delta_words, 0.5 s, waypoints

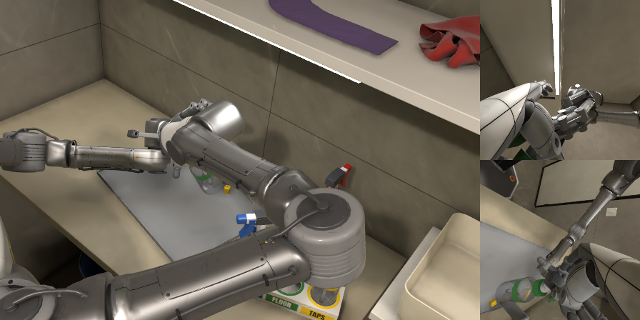R -45 699 895, 21 64 74, -97 26 4, 16, tips 16 33 134, 23 65 135, 7 66 135, -11 47 60. L -40 685 876, 31 0 -95, -39 91 -13, 104, tips 6 39 114, 25 -142 112, 6 -143 112, -11 -143 108. Base. Camera 976, 6 63 78, 99 -10 0

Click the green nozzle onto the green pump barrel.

R right 2 tipaway 0 close 15t507547475i498475489m499476488r500500500 L up 20 away 40 tipnear 1t500499501m500500500r500500500 B501500500
